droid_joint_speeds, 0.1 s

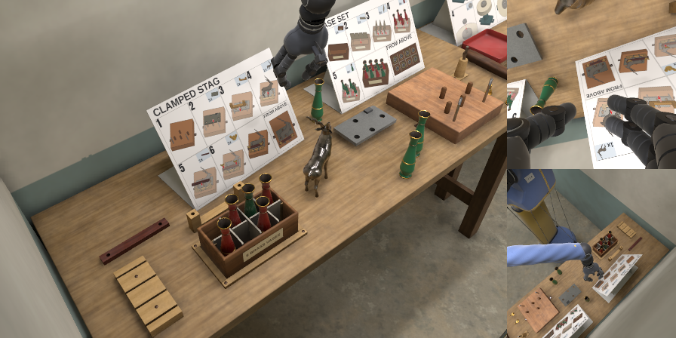R joints 109 43 -131 103 -57 -11 92, 833 -366 1057, 29 -12 -95, 57 82 6, 38, tips 0 -31 177, 15 29 178, -15 30 178. Torso joints 889. Base. Camera 280 539 1748, 45 -56 -70, -81 -58 -5

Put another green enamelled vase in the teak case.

[-0.01, 0.41, -0.14, -0.04, 0.31, -0.24, -1.00, 0.75, 0.000, 0.000, 0.000, 0.000, 0.000, 0.000, 0.000, 0.000, 0.000, 0.000, 0.000, 0.000, 0.00]
